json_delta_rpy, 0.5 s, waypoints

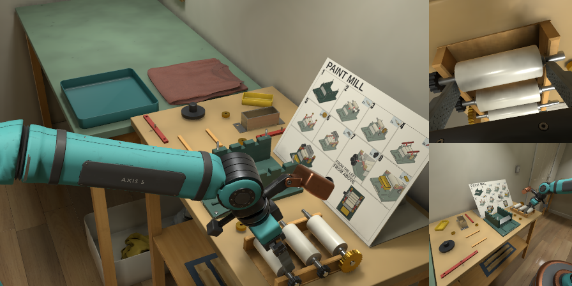R 591 19 57, 41 9 -91, -21 98 0, 110. Camera 280 -737 844, 20 81 -55, 97 -23 1

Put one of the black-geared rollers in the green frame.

{"arm": {"position": {"x": -0.3, "y": -0.5, "z": 1.7}, "grip": 0.81}}
